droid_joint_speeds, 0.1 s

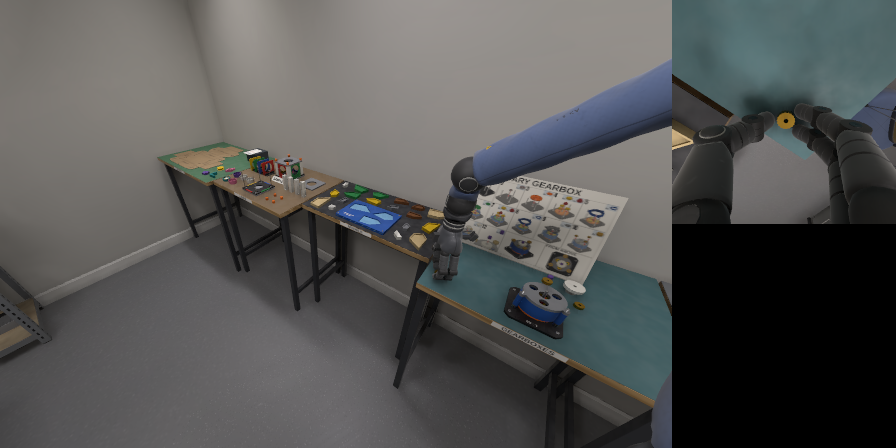R joints -42 135 15 114 -46 16 -23, 664 -477 22, -1 0 -100, -97 25 1, 24, tips 0 -24 176, 15 23 178, -15 22 178. Torso joints 580. Base. Camera 142 -23 615, 82 -15 -56, -18 -98 0

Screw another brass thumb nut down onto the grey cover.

[0.00, 0.00, 0.00, 0.00, 0.00, 0.00, 0.00, 0.89, 0.000, 0.009, 0.000, 0.000, -0.020, 0.000, 0.000, -0.020, 0.000, 0.000, 0.000, 0.000, 0.00]
